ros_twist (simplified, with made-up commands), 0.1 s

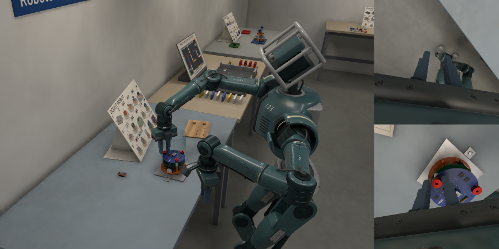R 554 -9 951, -2 1 -100, -82 -57 1, 24. L 357 380 1023, 0 0 -100, 30 -95 0, 27. Base. Camera 379 1327 1819, 5 -88 -48, -100 -7 4

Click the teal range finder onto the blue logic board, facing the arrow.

right_twist: {linear: {x: 0.000, y: 0.000, z: 0.080}, angular: {x: 0.00, y: 0.00, z: 0.00}}
right_gripper: {position: 0.024}
left_twist: {linear: {x: 0.000, y: 0.000, z: 0.000}, angular: {x: 0.00, y: 0.00, z: 0.00}}
left_gripper: {position: 0.027}
cmd_vel: {linear: {x: 0.000, y: 0.000}, angular: {z: 0.00}}
